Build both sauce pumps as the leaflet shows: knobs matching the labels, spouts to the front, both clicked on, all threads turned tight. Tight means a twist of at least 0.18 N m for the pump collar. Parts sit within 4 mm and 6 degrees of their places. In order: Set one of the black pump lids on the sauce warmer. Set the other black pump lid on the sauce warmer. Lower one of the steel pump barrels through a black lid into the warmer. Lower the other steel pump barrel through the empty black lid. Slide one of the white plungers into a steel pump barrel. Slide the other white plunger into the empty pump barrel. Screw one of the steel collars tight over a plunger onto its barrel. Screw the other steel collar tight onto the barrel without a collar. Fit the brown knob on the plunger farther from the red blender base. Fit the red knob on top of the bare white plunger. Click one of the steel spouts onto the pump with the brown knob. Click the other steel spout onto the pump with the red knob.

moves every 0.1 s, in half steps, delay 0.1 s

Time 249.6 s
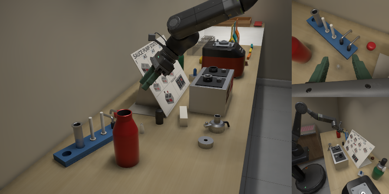C523 R489589475433574490485500599048e594492443

R409498440500498500500
R409498440
R411498440
R411500440499498502500
R413502441
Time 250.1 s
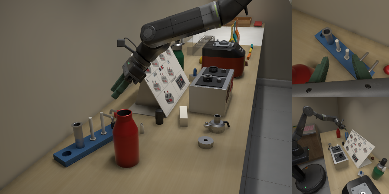C523 R466589460434574490484500599048e582501437

R416506445
R424516451
R436526462500498500500
R457532479
R476530490
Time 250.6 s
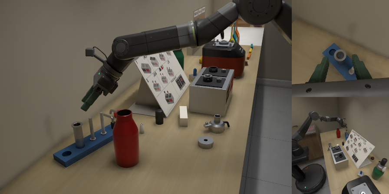C523 R445593447434575488483500599048e568518430

R492516498
hold
hold
hold
hold
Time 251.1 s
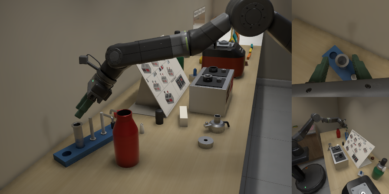C523 R441597445434574488482500598048e565522430

hold
R504498502
R504498504
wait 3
R496510498
R492522498501500503500
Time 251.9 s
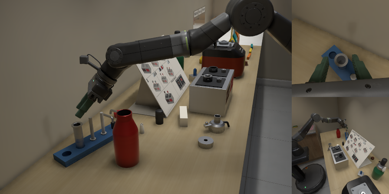C523 R441597446434574488482500598048e565522430

R487536498
R486538497
R488530496
R492520498
R497508501
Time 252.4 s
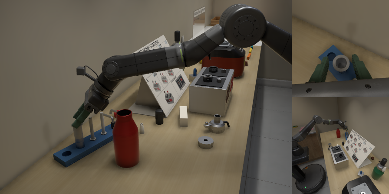C523 R437606445433574488482500598048e561530430

R502504501
hold
hold
R502498501500502500460
R502498501500502500460
R502498501500500500460
